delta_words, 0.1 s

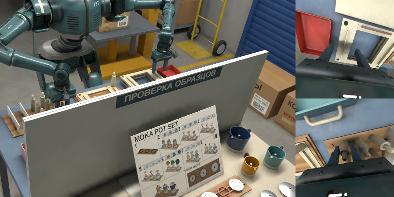R -249 1019 1257, 0 100 0, -81 0 -59, 33. L 205 985 1665, 0 100 0, -81 0 -59, 66. Base. Camera 1067, 8 58 81, 99 -14 0

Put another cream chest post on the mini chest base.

R right 0 close 19 B500500500
